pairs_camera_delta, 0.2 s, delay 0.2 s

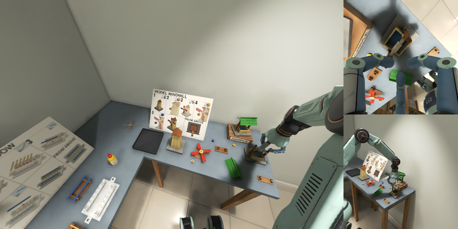R 514 189 634, 0 72 70, -13 69 -71, 28, tips 0 -22 133, 19 11 132, -19 11 132. Base. Camera 702, 0 -72 -69

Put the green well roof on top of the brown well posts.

position x=-42 y=+18 z=-33 rotation rx=-0.3 ry=-20.3 rz=-19.6 grip=+1 thumb thumb_x=+0 thumb_y=+0 thumb_z=+0 index index_x=+0 index_y=+0 index_z=+0 middle middle_x=+0 middle_y=+1 middle_z=+0 | base forward=+0 left=+0 turn_left=+0.0
